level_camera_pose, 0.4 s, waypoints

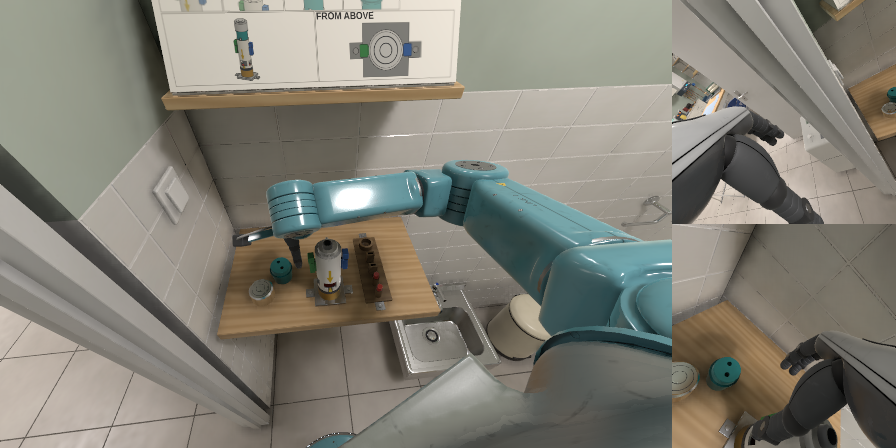R -83 430 355, 0 100 -2, -10 2 99, 74, tips 15 4 125, 21 92 126, 4 94 125. L -366 95 -18, 0 100 0, 47 0 -88, 96, tips 15 12 123, 21 -106 124, 4 -106 125. Base. Head -28 45. Camera 604, 0 71 70, 100 0 0
R479607339500600498490502599074t500500500i500500500m500500500 L408524245500600500547500412096t500500500i500500500m500500500 B500500500 E500500

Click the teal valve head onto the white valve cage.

R463629348500600500489500599078t500496499i500502500m500499500
